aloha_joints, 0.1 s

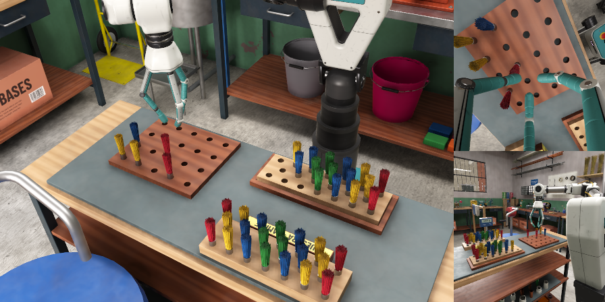R joints 128 53 -119 93 -71 87 99, 545 -265 992, -1 2 -100, -44 90 2, 30, tips 0 -21 200, 19 11 199, -18 10 199. Torso joints 281. Base. Camera 1303 336 1659, -66 -40 -63, -47 88 -6
[2.234, 0.933, -2.072, 1.623, -1.236, 1.524, 1.719, 0.17, 0.000, -0.021, 0.200, 0.019, 0.011, 0.199, -0.018, 0.010, 0.199, 0.281, 0.000, 0.000, 0.000]

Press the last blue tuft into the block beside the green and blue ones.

[2.239, 1.030, -2.082, 1.535, -1.289, 1.577, 1.552, 0.17, 0.000, -0.021, 0.200, 0.019, 0.011, 0.199, -0.018, 0.010, 0.199, 0.281, 0.000, 0.000, 0.000]
